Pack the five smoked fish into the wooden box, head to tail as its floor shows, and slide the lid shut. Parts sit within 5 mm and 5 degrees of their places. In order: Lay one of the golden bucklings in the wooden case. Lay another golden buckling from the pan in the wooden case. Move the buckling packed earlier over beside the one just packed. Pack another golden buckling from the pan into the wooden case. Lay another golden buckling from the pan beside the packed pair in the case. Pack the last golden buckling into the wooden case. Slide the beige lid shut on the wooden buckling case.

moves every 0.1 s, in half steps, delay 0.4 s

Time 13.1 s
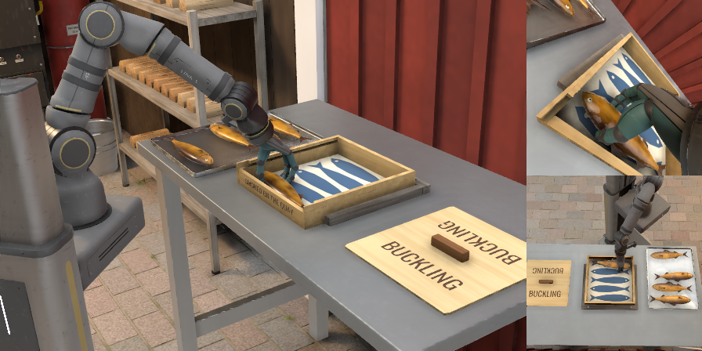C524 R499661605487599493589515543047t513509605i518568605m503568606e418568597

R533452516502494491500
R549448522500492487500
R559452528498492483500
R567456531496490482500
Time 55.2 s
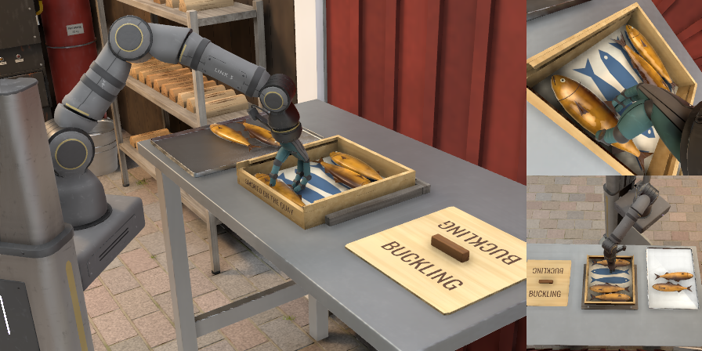C524 R505659594463591481578542546048t513508605i518569605m503569606e431577599

R471446571505500491500
R459468602507498488500t500495500
R452488622508498486500
R447498631509498485500
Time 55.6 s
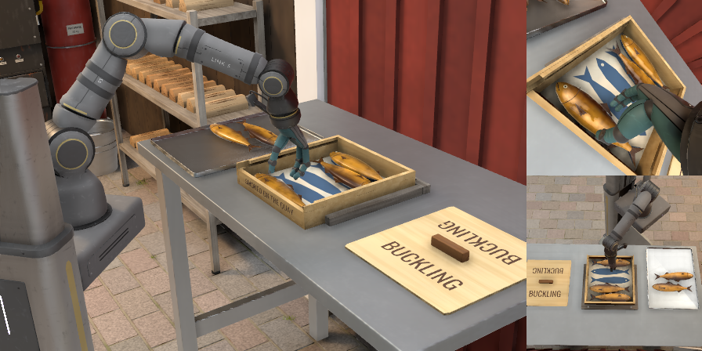C524 R504650596463591481578542546048t513509605i518569605m503570606e429575598

R446502633509498485500
R445502634509498485500
R446504635509498485500
R446504635509498485500
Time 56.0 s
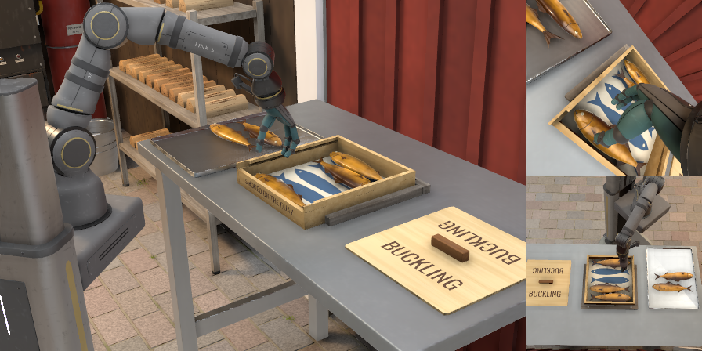C524 R498645612470594484581534548059t513504605i518575605m503575606e419569599

R448504634509498485500
R446502633511498483500
R446504633511498483500
R445506634511498483500
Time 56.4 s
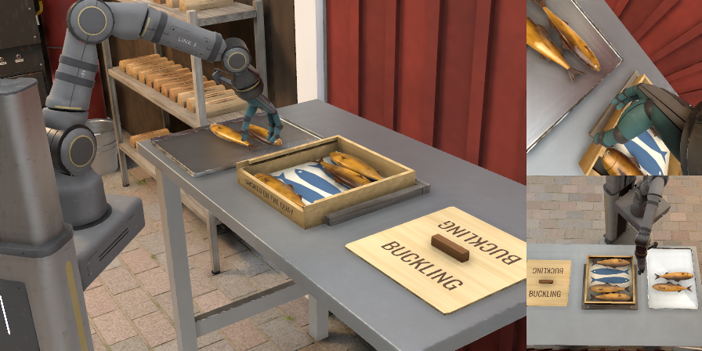C524 R489645634479597488583524551059t513503605i518575605m503575606e410566600

R446506635509498485500e469516554
R450512628509498485500
R454524616508498486500
R463534590507498488500
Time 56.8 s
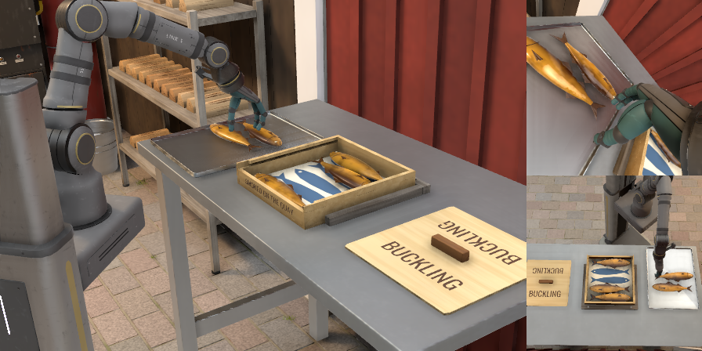C524 R480646657488599494584513552059t513503605i518575605m503575606e405566603

R476540560
R488534531
R496520512501500498500
hold
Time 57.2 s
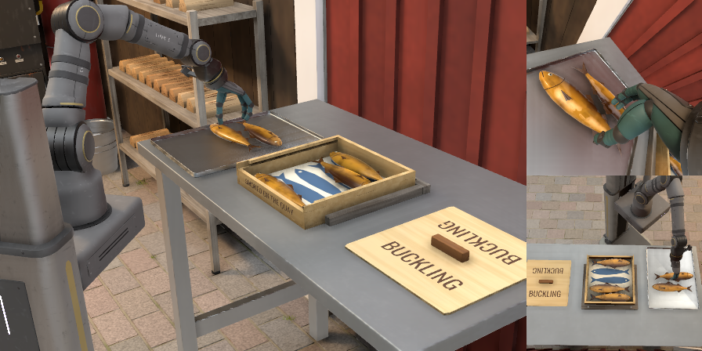C524 R472649678497600498584504554059t513503605i518575605m503575606e400569613

R500502500
hold
hold
hold
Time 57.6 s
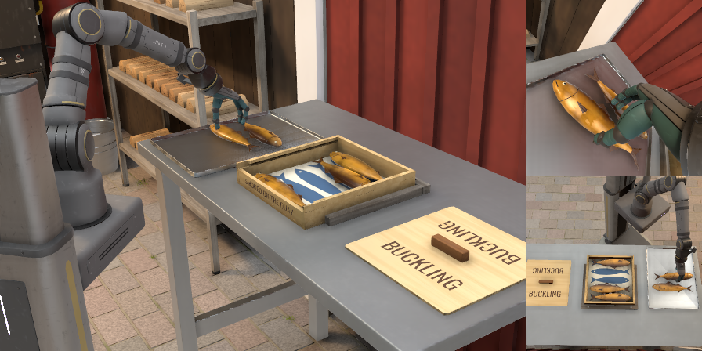C524 R470654684500600500584501554059t513503605i518575605m503575606e399572619

hold
R501500498
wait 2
R502516497
R502530494500498500500
R502540494
R500538497
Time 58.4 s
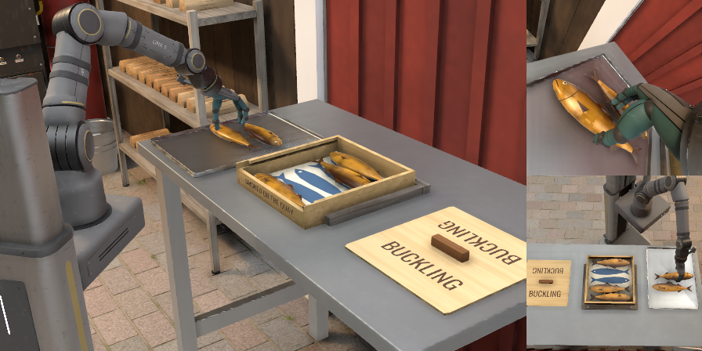C524 R470654684500600500584500554059t513503605i518575605m503575606e398572619

R501526498
R500514500
hold
Rt500502500i500497500m500497500
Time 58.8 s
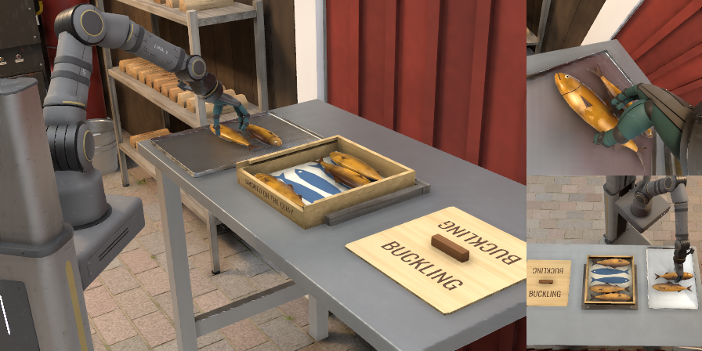C524 R470659683500600500584500555059t513503605i518575605m503575606e399573620

Rt500504500i500495500m500495500
Rt500505500i500495500
Rt500504500i500495500m500495500
Rt500504500i500495500m500495500
Rt500504500i500495500m500495500
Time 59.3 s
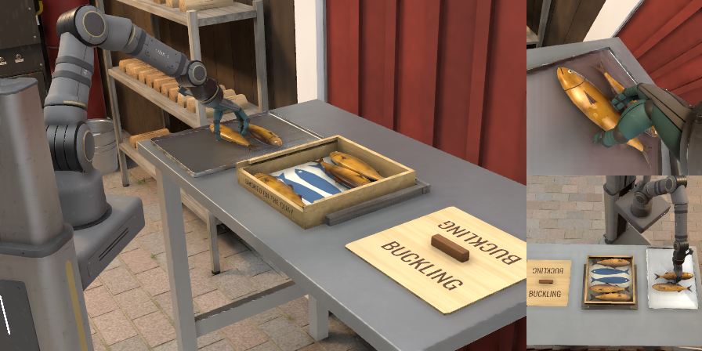C524 R470661683500600500584500555059t513504605i518575605m503575606e400574621

Rt500499500i500499500m500499499
Rt500504500i500498500m500499499
Rt500509499i500496499m500498499
Rt500511499i500495499
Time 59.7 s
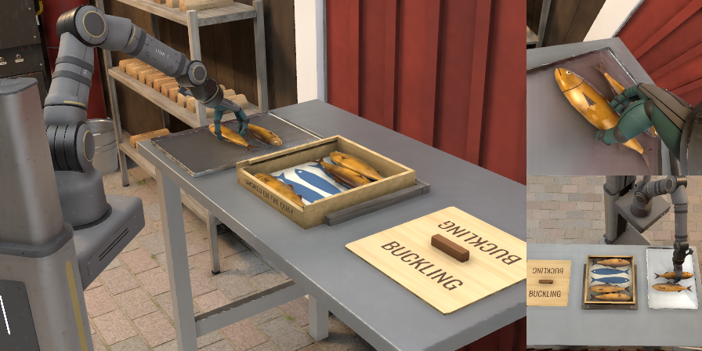C524 R470661683500600500584500555048t513508605i518569605m503569606e400574621

R500496500t500511499i500494499m500496499
R500482500i500493499m500495499
R500464500i500493500
R502454501
R500456500
R501470498
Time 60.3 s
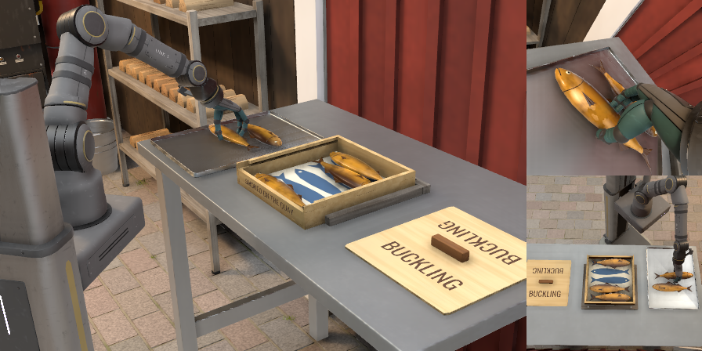C524 R470661683500600500584500555045t513510604i518567605m503568605e400574621

hold
R500494500
hold
hold
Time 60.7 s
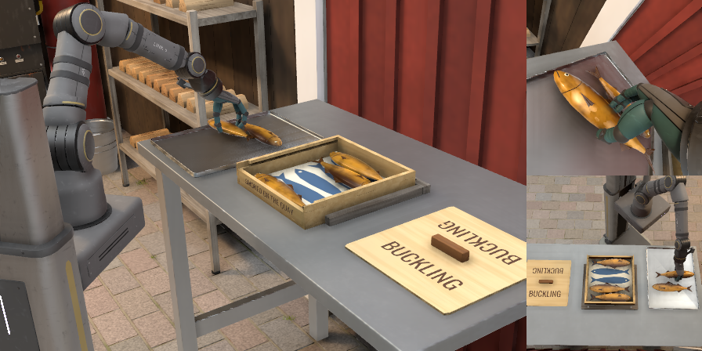C524 R470655683500600500584500555043t513510604i518566605m503567605e399572618

hold
R504478498
R509456489
R524438465501500498500
R542438439
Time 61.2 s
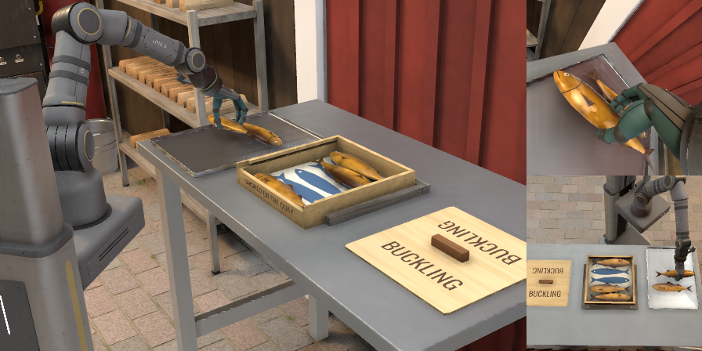C524 R470653683500600500584500555043t513510604i518566605m503567605e399572618

R562456409502502497500
R574476390502502497500t502510499m500497500
R580492380504502495500
R583496379
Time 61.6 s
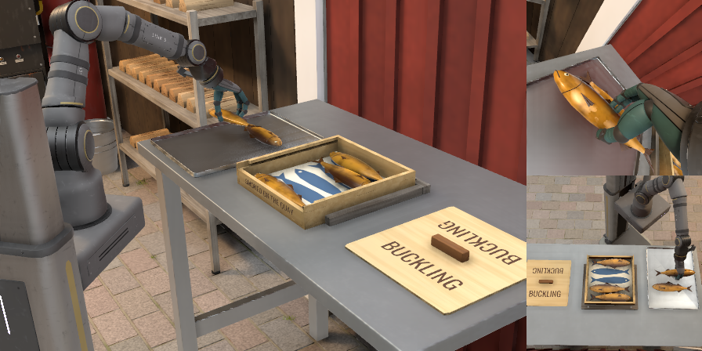C524 R472646680500600500584500555043t513510604i518566605m503567605e399570615

R583498379502502497500
R584498378502504497500
R584500378502504497500
R582500377504502495500
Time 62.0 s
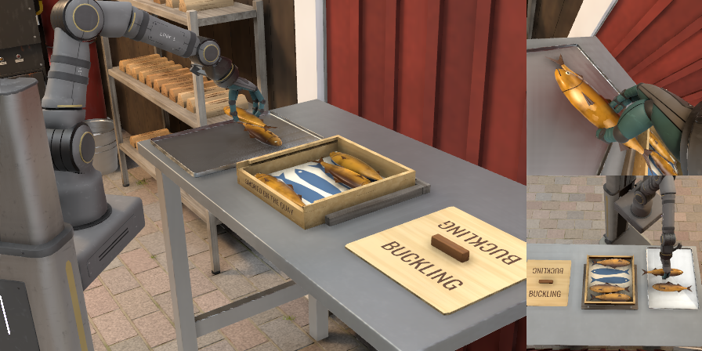C524 R484642662502600502584497554043t514511604i518566605m503567605e403566605

R584500378502502494500
R584498378502502494500
R584498378501502496500t499510499
R581500378502502497500
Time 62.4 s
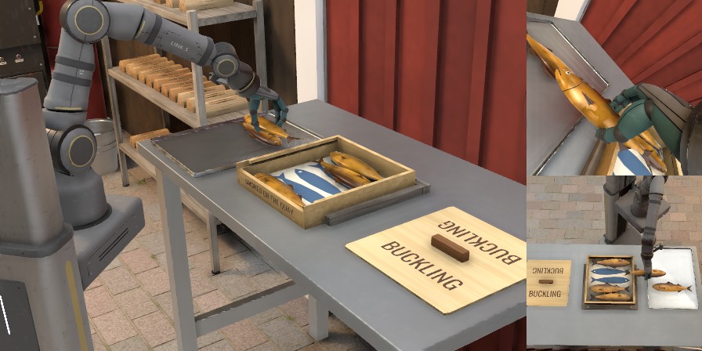C524 R498642642504600504585495553043t514511604i518566605m503567605e408565598

R574504388505502494500
R566508402506502489500
R546522430511500483500
R527536455514500478500
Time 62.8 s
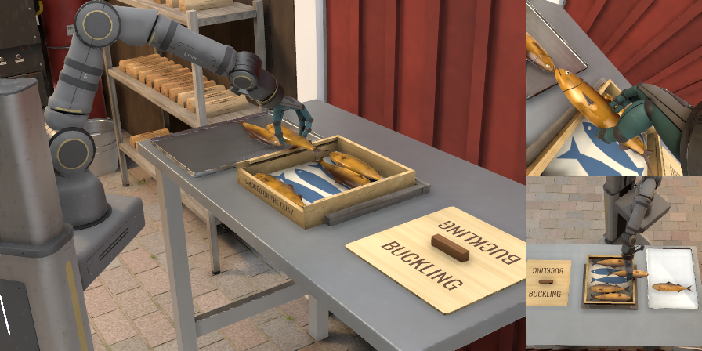C524 R512642621506600505585492552043t513511604i518566605m503567605e416567594

R511548479515500477500
R505550491514502478500
R506556499509502485500
R506556505
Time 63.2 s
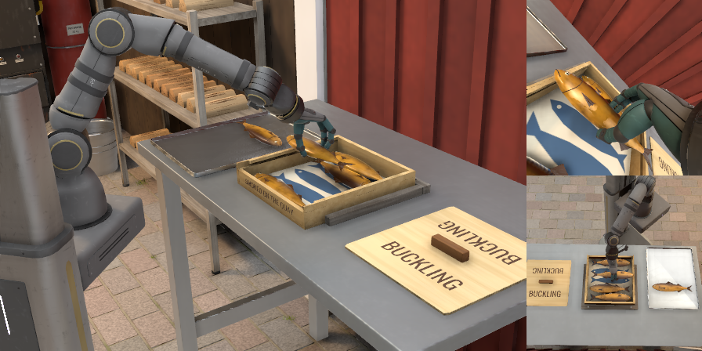C524 R523645606513599510585484551043t513511604i518566605m503567605e424570590

R508552506
R505540506
R504524505
hold
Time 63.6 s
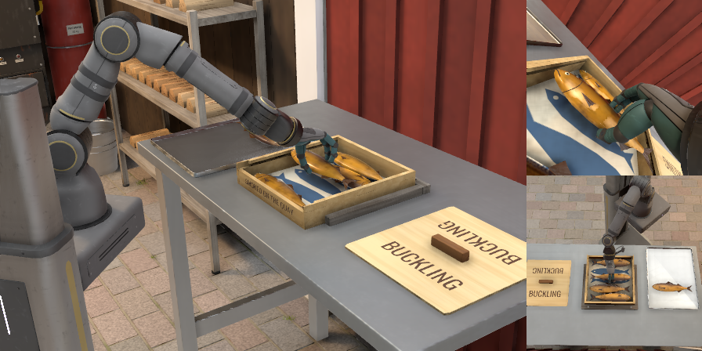C524 R524653604524596517583471548043t513511604i518566605m503567605e428572585

Rt502509499
hold
hold
hold
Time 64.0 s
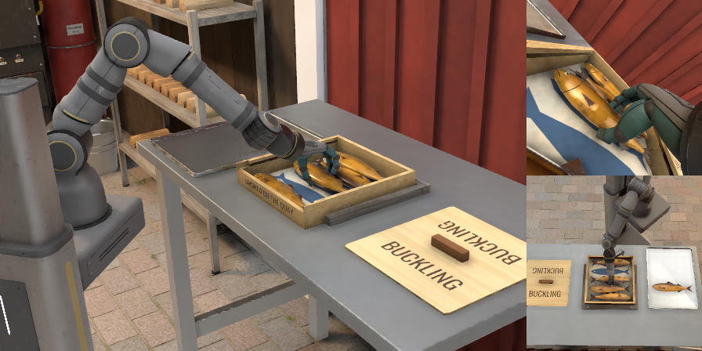C524 R525660605524595517583470548043t513511604i518566605m503567605e432575585

hold
R499498502
hold
hold
R499498502500496500500t499510499
